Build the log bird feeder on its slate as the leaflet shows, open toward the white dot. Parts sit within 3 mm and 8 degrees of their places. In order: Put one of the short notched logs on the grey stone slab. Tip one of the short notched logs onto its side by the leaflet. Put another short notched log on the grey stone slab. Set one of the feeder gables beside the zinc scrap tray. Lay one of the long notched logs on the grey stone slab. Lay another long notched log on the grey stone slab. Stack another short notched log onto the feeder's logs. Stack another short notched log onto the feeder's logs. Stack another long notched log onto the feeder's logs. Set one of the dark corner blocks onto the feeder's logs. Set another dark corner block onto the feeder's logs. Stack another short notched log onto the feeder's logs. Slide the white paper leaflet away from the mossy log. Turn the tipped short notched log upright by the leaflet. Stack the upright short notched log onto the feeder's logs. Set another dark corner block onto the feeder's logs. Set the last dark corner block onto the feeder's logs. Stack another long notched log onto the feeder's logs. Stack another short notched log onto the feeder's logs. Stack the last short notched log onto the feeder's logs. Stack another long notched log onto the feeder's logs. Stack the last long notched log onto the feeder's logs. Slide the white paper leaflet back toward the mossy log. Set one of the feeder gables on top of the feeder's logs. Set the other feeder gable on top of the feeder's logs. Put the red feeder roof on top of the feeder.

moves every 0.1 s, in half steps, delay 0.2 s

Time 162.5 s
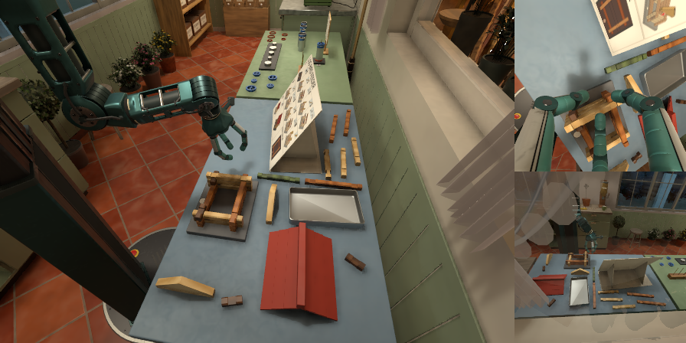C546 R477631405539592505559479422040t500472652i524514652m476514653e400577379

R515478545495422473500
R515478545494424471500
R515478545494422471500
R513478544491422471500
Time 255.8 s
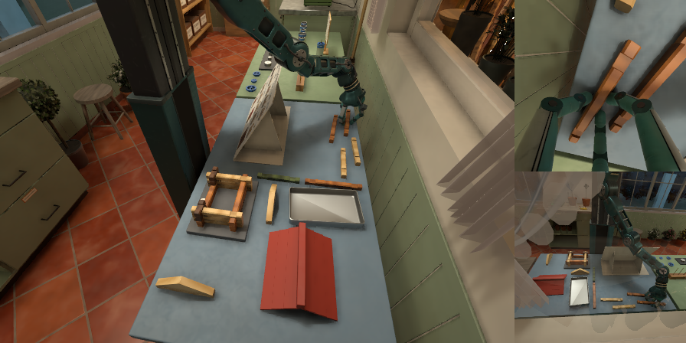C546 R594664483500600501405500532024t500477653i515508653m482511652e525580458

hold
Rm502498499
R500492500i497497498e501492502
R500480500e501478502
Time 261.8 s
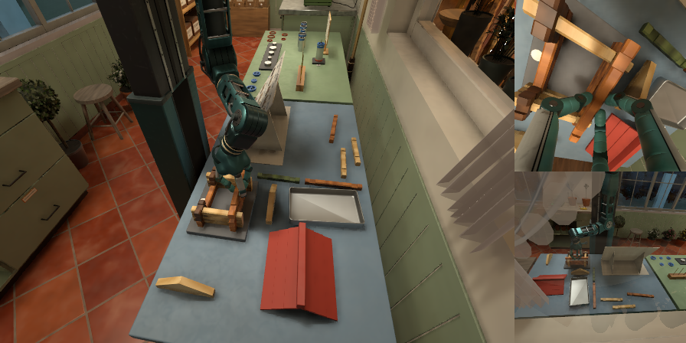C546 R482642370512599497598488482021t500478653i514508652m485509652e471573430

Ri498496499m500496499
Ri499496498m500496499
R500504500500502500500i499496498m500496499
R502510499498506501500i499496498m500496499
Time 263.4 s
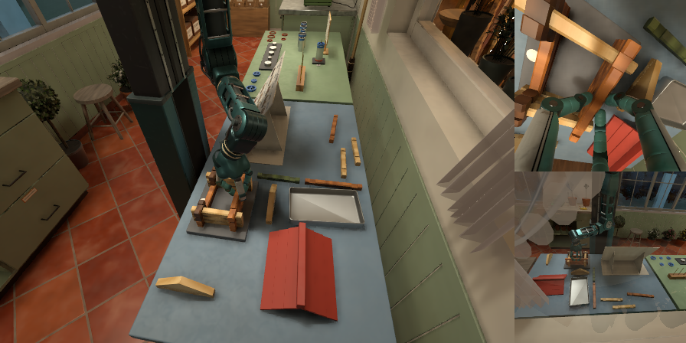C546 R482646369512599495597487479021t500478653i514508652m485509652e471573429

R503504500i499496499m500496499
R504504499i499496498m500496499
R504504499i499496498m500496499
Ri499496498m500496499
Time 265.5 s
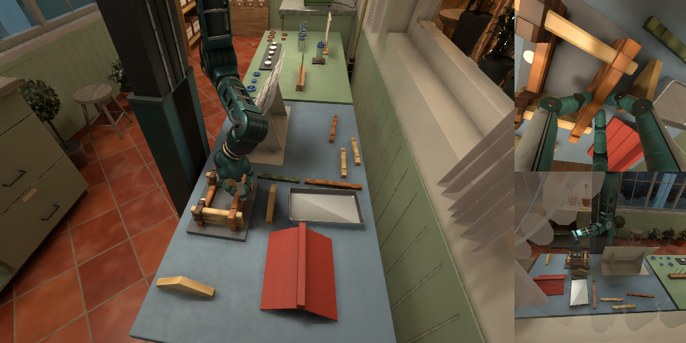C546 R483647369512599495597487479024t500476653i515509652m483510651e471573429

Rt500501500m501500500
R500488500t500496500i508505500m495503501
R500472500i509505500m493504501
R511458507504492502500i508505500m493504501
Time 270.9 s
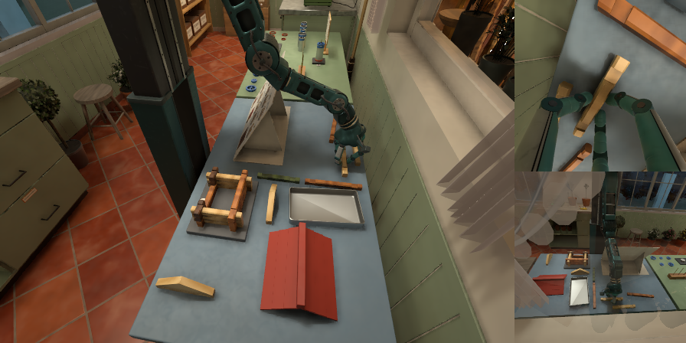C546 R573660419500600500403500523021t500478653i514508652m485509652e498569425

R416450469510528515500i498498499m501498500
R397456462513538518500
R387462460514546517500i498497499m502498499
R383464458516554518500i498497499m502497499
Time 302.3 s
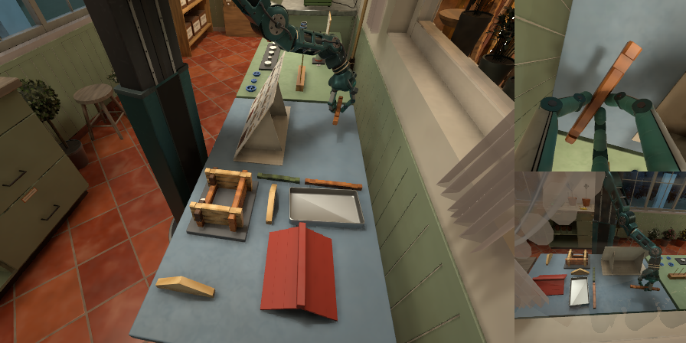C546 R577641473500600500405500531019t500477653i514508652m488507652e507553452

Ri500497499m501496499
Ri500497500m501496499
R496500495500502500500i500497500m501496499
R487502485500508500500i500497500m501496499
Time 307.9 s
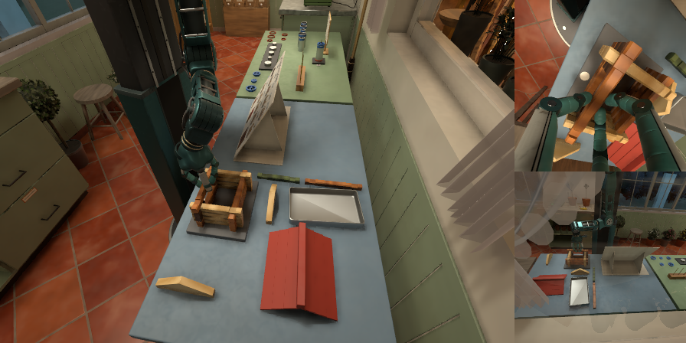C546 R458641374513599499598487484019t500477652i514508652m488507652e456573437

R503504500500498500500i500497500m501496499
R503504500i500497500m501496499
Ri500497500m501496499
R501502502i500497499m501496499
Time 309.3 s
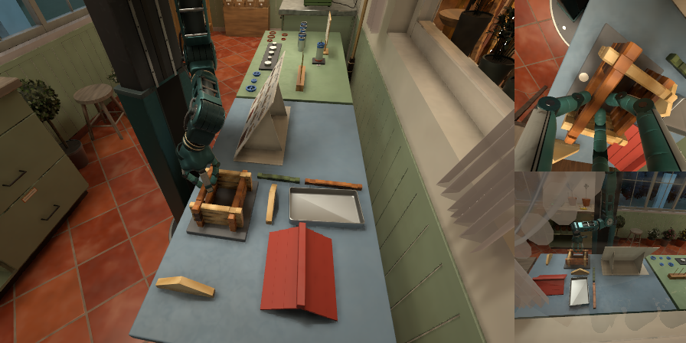C546 R458642375513599498598487486024t500474652i516509652m486508652e456573437

R500494500t500497500i505503500m495503500
R500478500t500494500i509505500m489506500
R506464500500496500500t500496501i508505501
R524454503500490503500t500499501
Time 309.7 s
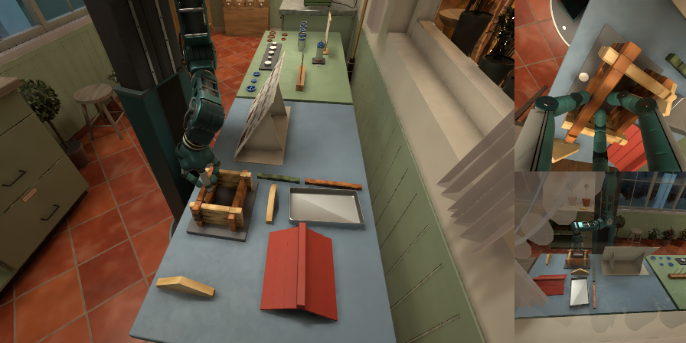C546 R458640375513599498598487486034t500471652i520512651m481511652e456573437

R546458508501480504500
R577472513503466503500t500501500
R602490515506454500500
R616504519507442499500
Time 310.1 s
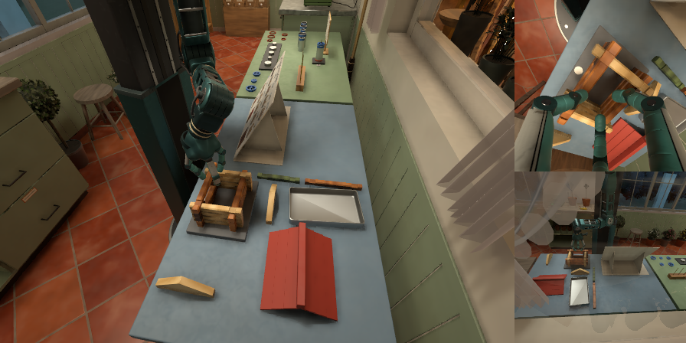C546 R467632376510599500599490500043t500470653i526515652m474515652e454573437

R620516521509434498500
R623524524507430499500
R623528524504428502500
R621530525500426503500
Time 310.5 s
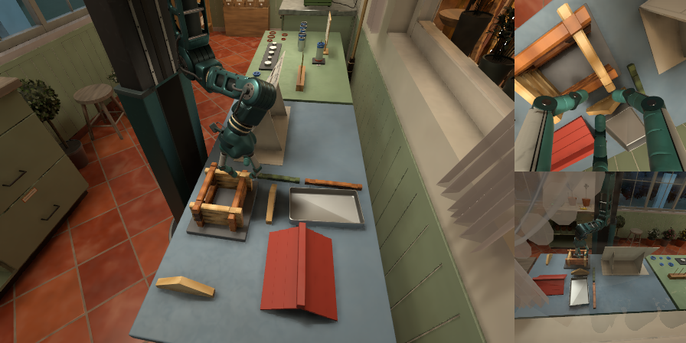C546 R492634381507599509590490543043t500470653i526515652m474515652e456573429

R621532525497428503500
R620532527494432502500
R621530528490436501500
R620528527489444499500
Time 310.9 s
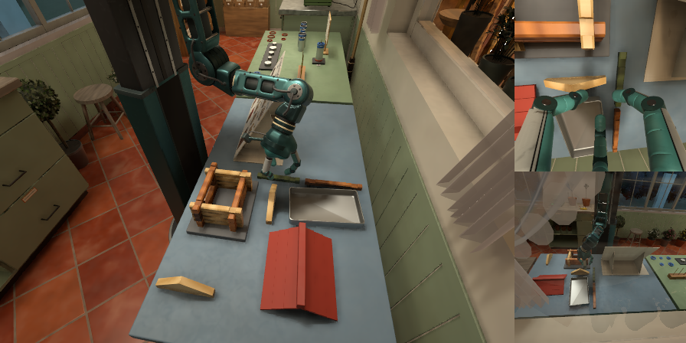C546 R517641387498600508557494582043t500470653i526515652m474515652e468573422

R618526528489452496500
R611524526494462492500
R596520523496474493500
R575514517500486494500
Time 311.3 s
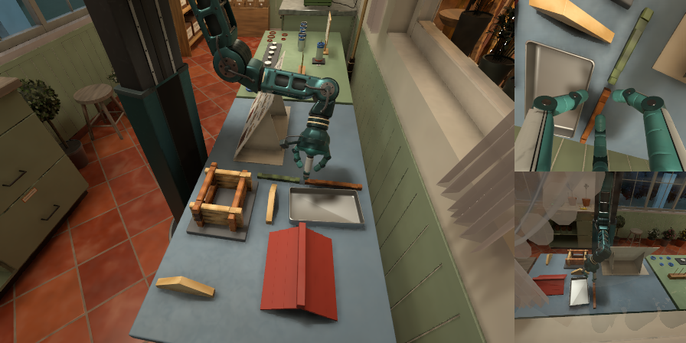C546 R541646392497600500524500597043t500470653i526515652m474515652e485569421

R552508511
R528504505500498497500
R511502501
hold
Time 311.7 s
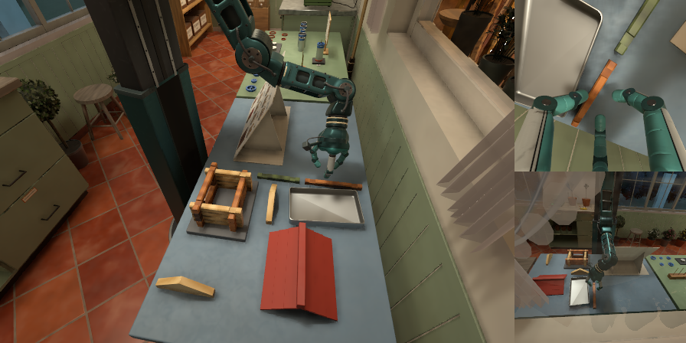C546 R553649395500600500518500598043t500470653i526515652m474515652e497564421

R500500500
hold
hold
R500502500
R500514500e500514500
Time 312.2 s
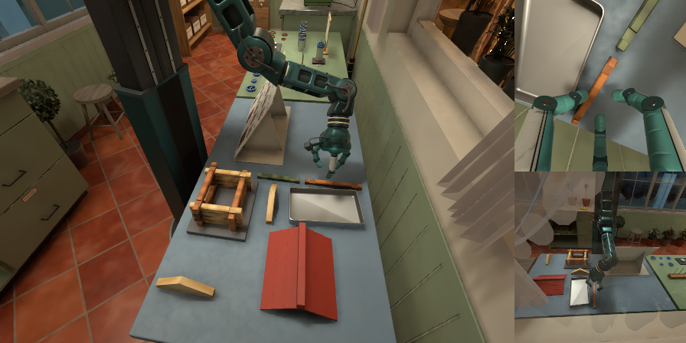C546 R554649395500600500517500598043t500470653i526515652m474515652e497564421

R500528500e500530500
R498536501e498540501
R500532500e500534500
R500520500e500522500
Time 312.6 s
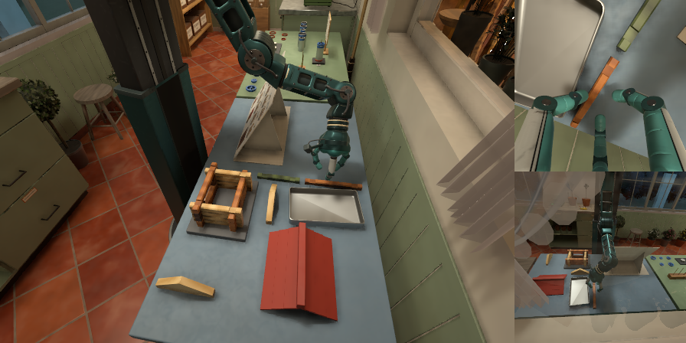C546 R554653395500600500518500598043t500470653i526515652m474515652e497569421

hold
hold
hold
hold
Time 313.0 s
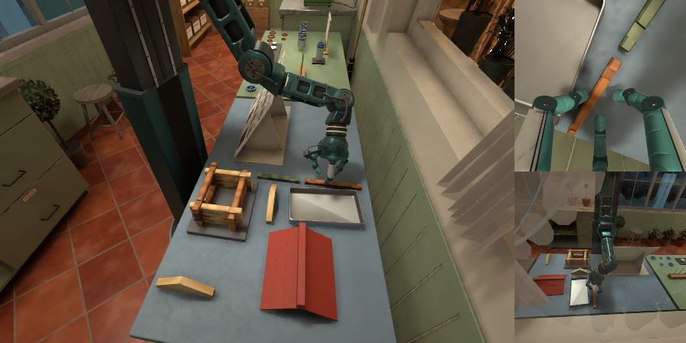C546 R554656395500600500518500598043t500470653i526515652m474515652e497571421

R500514497t500502500i499500500
R500528497500502500500t500502499i498499499m501499499
R500532497t500505498i494497498m505497498
R502526499t500505500i496498500m503498500
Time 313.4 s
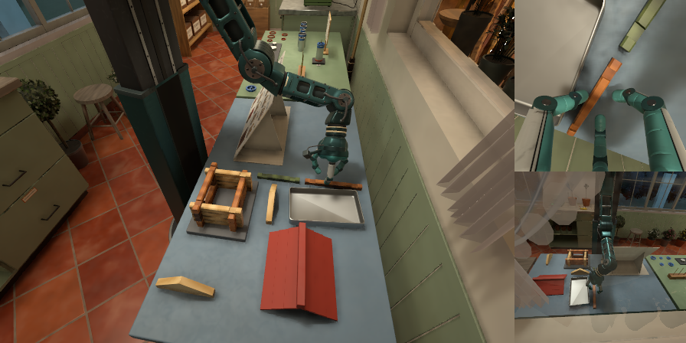C546 R554658395500600500518500598042t500471653i525515652m474515652e499570421

R500518500t500503501m502499501
R500510500t500502501i498499501m501499501
Rt500504501i497498501m503498501
Rt500505500i496498500
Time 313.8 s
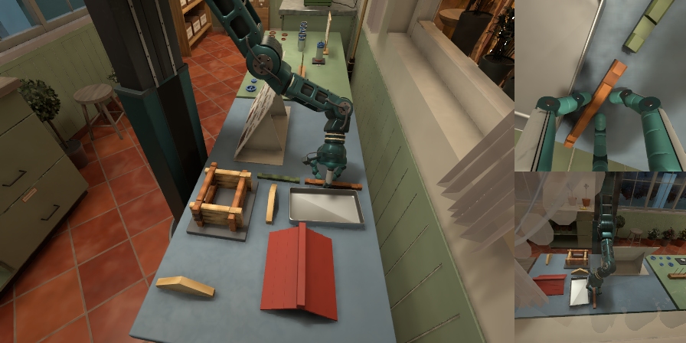C546 R554663395500600500518500598034t500476652i521512652m477513652e503568420

R500500500t500506500i496498500m504498500
Rt500501500i495497500m504497500
Rt500500499i499500500m505497500
Rm505497500
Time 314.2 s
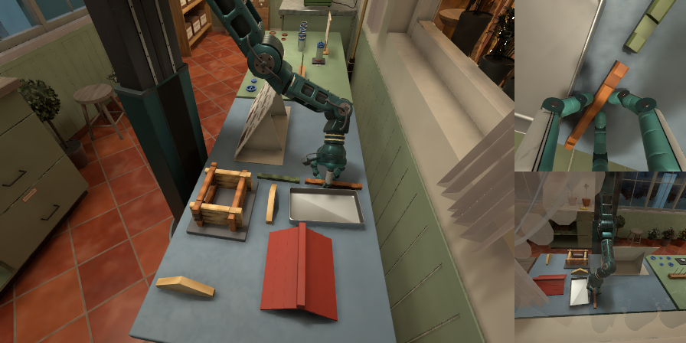C546 R554663395500600500518500598027t500479653i519511653m480511653e503568420

Rm505497499
R500490500m506497499
R500474500t500504499i495497498m504498498
R497452497503506497500t500507498i493496497m505497497
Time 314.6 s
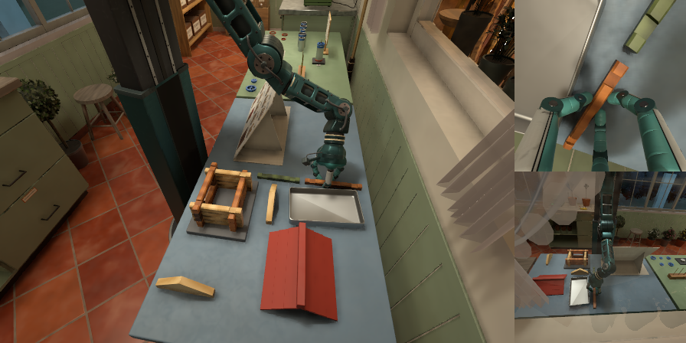C546 R554663395500600500518500598025t500477653i518510653m484509653e502568420

R490434495506514495500
R477428488508534485500i496497498
R463436481509556477500i498498499
R456454477507572471500i498498499
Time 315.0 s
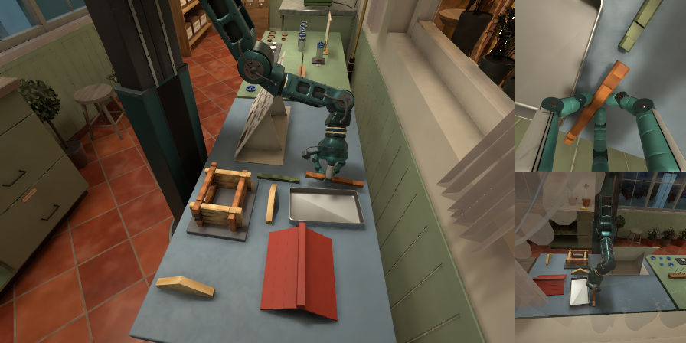C546 R553652394503600502525497597020t500477653i515509652m487508652e491574420

R458468478505576469500i498498499m502497499
R458476481503578469500t500507497i499498499m502497499
R458480481501578470500i499497499m502497499
R459484482499578472500i499497499m502497498
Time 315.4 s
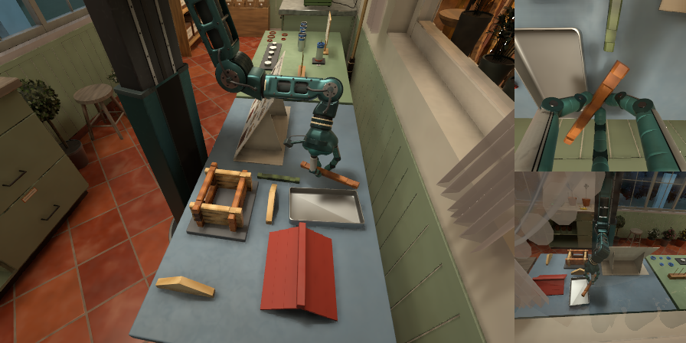C546 R545643390526597499567483572020t500477653i515508651m486508652e477579421

R460486481499578474500i499497499m502496498
R460488481501578476500i499497499m502496498
R460488481502578477500i499497499m501496499
R462488483502580477500i499497499m501496499
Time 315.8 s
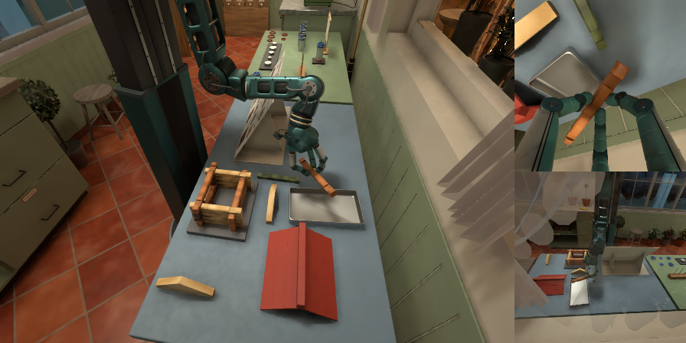C546 R536639385539590480591466525020t500478653i515509651m487508652e466580424

R464488483503580479500i499497499m501496499
R463488481506580479500i500497500m501496499
R463488481507580481500i500497500m501496499
R463488481507580484500i499497499m501496499
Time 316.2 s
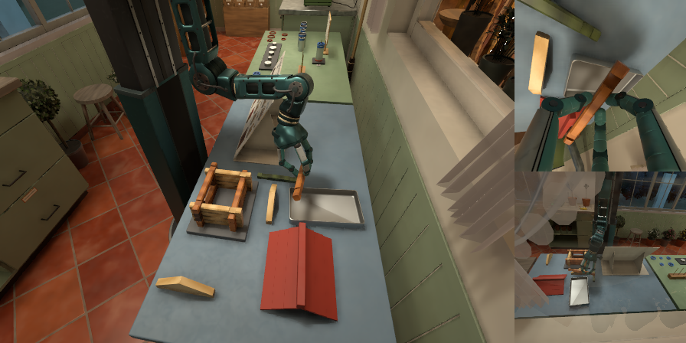C546 R528636381535584459583452472020t500478653i515509651m486508652e461581425

R463490481508580485500i499496499m501496499
R464490483508580485500i499496499m501496499
R464490483510580487500i499497499m501496499
R464488483511580488500i499497499m501496499
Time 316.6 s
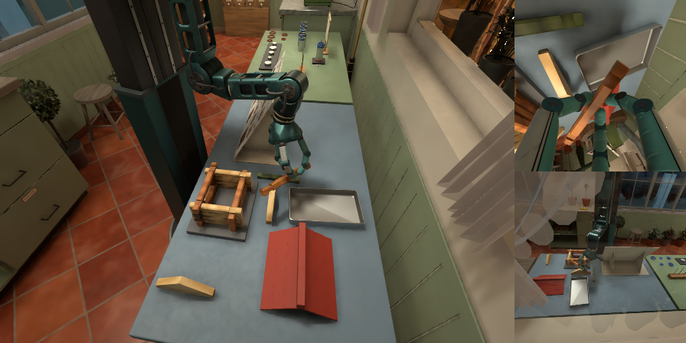C546 R520634377518584448547446430021t500478653i515509652m486508652e460581426

R465490480512582490500i499497499m501496499
R465492480512582490500i499497499m501496499
R463494481512580490500i499497499m501496499
R462494483513580491500i500497499m501496499
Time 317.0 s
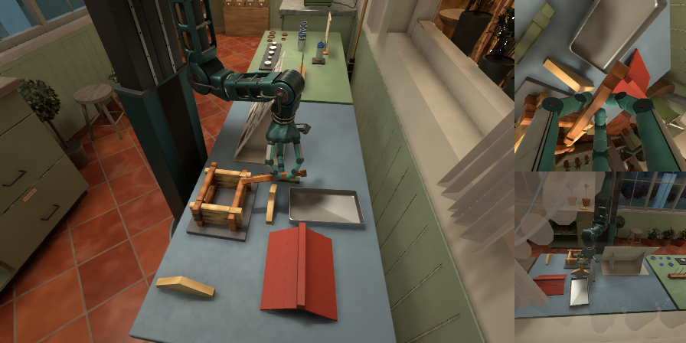C546 R512632373494587451494451413021t500478653i515509652m486508652e461581424

R462494483513582491500i500497499m501496499
R462496483515582493500i499497499m501496499
R460498481513582494500i499497500m501496499
R455500481512580492500i499497500m501496499
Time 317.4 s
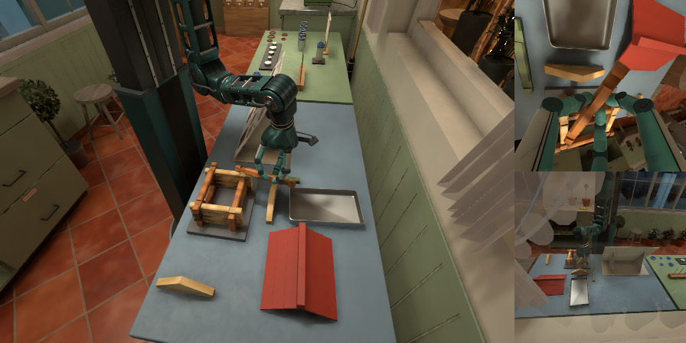C546 R503631370476592470443461428021t500478653i515509651m486508652e462581422

R453502482511580488500i499497499m501496499
R446508483508580485500i499496499m501496499
R442512484506578482500i499496499m501496499
R437518488499568480500i500497499m501496499
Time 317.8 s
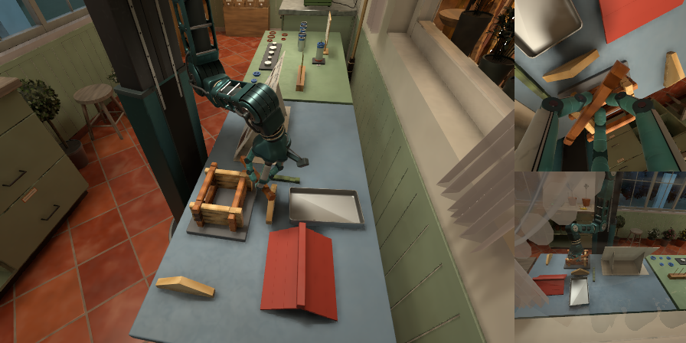C546 R494631367473596495409472470021t500478653i515509652m486508652e461581422

R438522489494554481500i500497499m501496499
R448524494492532488500i499497499m501496499
R463520497492516494500i499496499m501496499
R482512500496504498500i499497499m501496498
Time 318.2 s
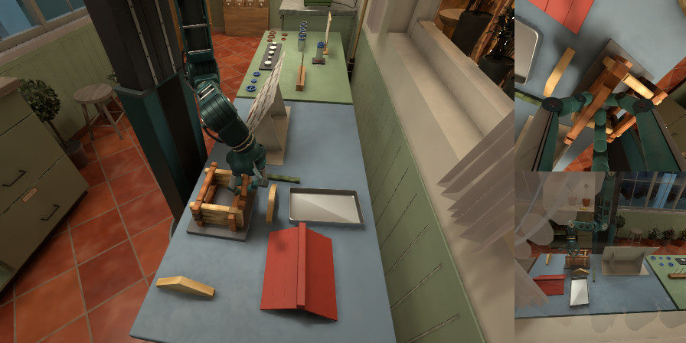C546 R482635364487599505402486514021t500478653i515509652m486508652e458581429

Ri499497499m502496498
Ri499497499m501496499
Ri499497499m501496499
Ri499497499m501496499
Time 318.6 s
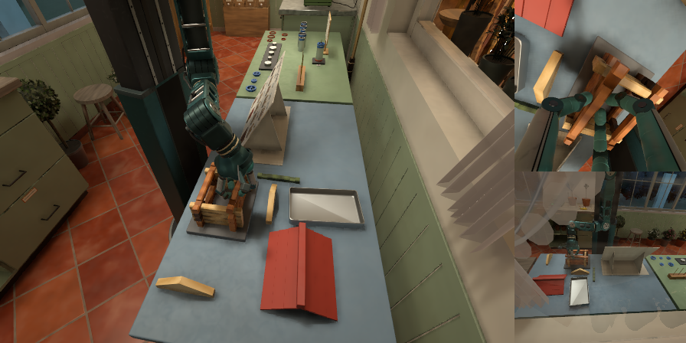C546 R478638364489599503402488518020t500478653i515509652m486508652e458581431

Ri500497499m501496499
Ri500497500m501496499
Ri499497500m501496499
Ri499497500m501496499
Ri499496499m501496499
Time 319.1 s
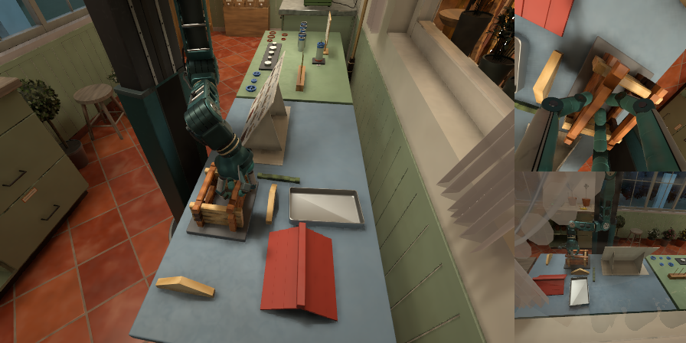C546 R478637364488599502402488518021t500478653i515509652m486508652e458581431

R499500498502500499500i499496499m501496499
R499504496509500495500i499496499m501496499
R498508494515498493500i500496499m501496499
R498510494510498494500i500496499m501496499
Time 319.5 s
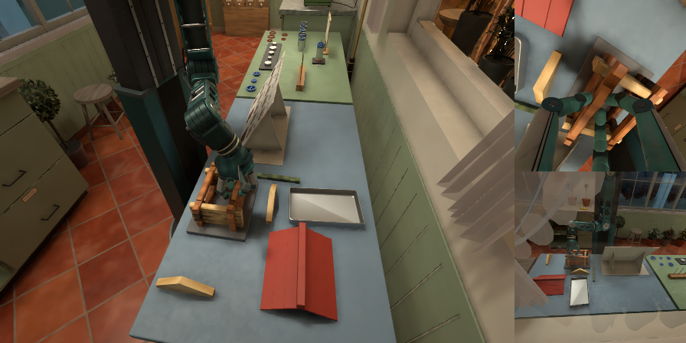C546 R478638364489599504402489518021t500478653i515509652m486508652e458581429

R500510497i500496499m501496499
R500506500502500499500i499496499m501496499
R500504503i499496499m501496499
R500502500i499496499m501496499
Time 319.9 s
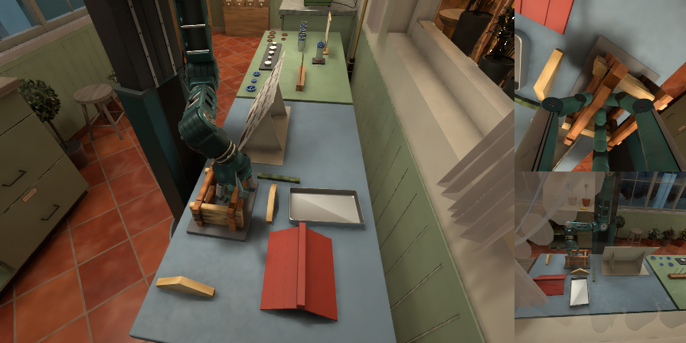C546 R478640363493599510402491516021t500478653i515509652m486508652e458581426

R500502497i500496499m501496499
R503500500500498500500i500496499m502496499
R505500503i500496499m502496499
R504502502500502500500i500496499m502496499
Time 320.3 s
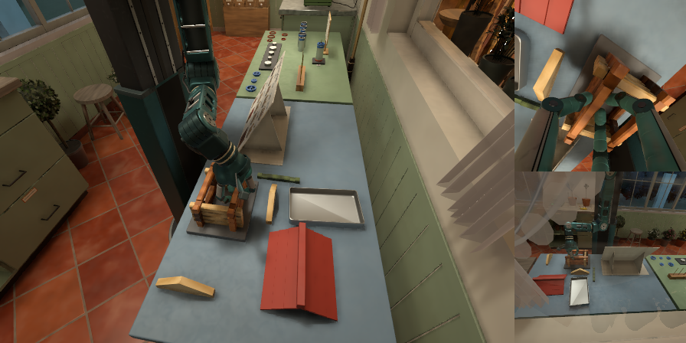C546 R478640363493599510402491516020t500478653i515509652m486508652e458581426

R502502499500506500500i499496499m501496498
R500502497500502500500i499496499m501496498
R500502500500496500500i499496499m501496498
R498504501i500497499m501496499
